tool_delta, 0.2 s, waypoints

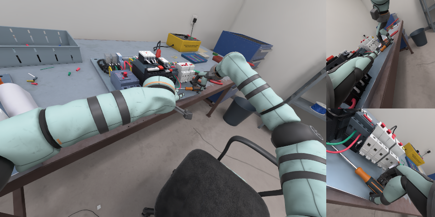R 247 285 520, 0 100 0, -28 0 96, 36, tips 13 15 105, 18 64 105, 4 64 105. L 104 299 350, 25 94 23, -21 28 -94, 25, tips 47 -87 63, 22 -121 81, 3 -129 86. Base. Head -28 15. Camera 315, 16 65 74, 97 -24 0

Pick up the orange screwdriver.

R499500503500500500501t500499500i500500500m500500500 L500500500t501500500i500500500m500500500 B500500500 E500501
